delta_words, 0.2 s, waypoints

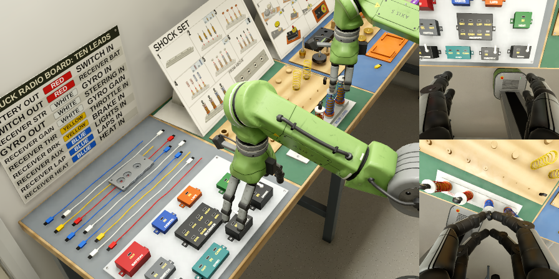R 285 780 1004, 0 100 0, 24 0 97, 7, tips 18 -11 146, 18 12 147, -18 7 147, -18 -7 147. L 28 758 616, 0 100 0, 61 0 79, 126, tips 18 74 147, 18 -74 147, -18 -74 147, -18 74 147. Base. Camera 910, -6 69 72, 100 8 0

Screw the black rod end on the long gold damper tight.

R left 4 down 1 near 7 cw 29 close 7t500518491i500475487m500477486r500523486 L right 0 B500500500
